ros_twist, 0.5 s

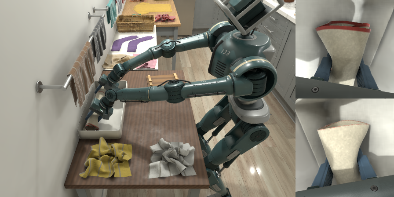R 762 -114 34, 65 -1 -76, -76 0 -65, 39. L 766 120 34, 65 1 -76, 76 -1 65, 38. Base. Camera 457 972 819, 1 -80 -61, -100 0 -2

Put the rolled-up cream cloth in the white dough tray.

right_twist: {linear: {x: -0.003, y: 0.000, z: 0.006}, angular: {x: 0.00, y: 0.01, z: 0.00}}
right_gripper: {position: 0.057}
left_twist: {linear: {x: -0.003, y: -0.002, z: 0.006}, angular: {x: 0.00, y: 0.00, z: -0.01}}
left_gripper: {position: 0.057}
cmd_vel: {linear: {x: 0.000, y: 0.000}, angular: {z: 0.000}}
